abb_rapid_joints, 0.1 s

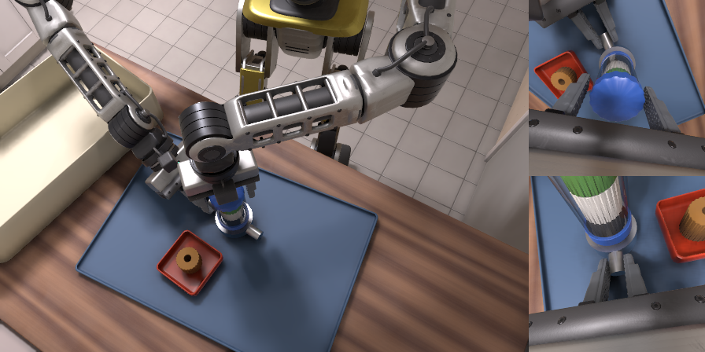R joints 74 44 -103 95 -72 21 -40, 490 -66 845, 27 71 -65, 93 -36 0, 20. L joints 88 4 -88 64 -93 90 93, 510 -14 945, 0 0 -100, -54 84 0, 71. Torso joints 412. Base. Camera 749 144 1590, -41 -15 -90, -26 96 -4
T_ROB_R: MoveAbsJ [73.7,44.5,-103.2,94.6,-72.4,21.1,-40.3], vmax, fine, tool0;
T_ROB_R: g_MoveTo 20.2;
T_ROB_L: MoveAbsJ [87.5,4.3,-88.4,64.3,-93.1,90.3,92.8], vmax, fine, tool0;
T_ROB_L: g_MoveTo 70.9;
Set_torso [412.4];
Set_base [0.0,0.0,0.0];

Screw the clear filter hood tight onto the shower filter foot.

T_ROB_R: MoveAbsJ [73.4,44.5,-103.0,94.5,-72.1,21.1,-40.6], vmax, fine, tool0;
T_ROB_R: g_MoveTo 0.0;
T_ROB_L: MoveAbsJ [87.5,4.2,-88.3,64.2,-93.2,90.4,100.3], vmax, fine, tool0;
T_ROB_L: g_MoveTo 49.9;
Set_base [-0.1,0.0,0.0];
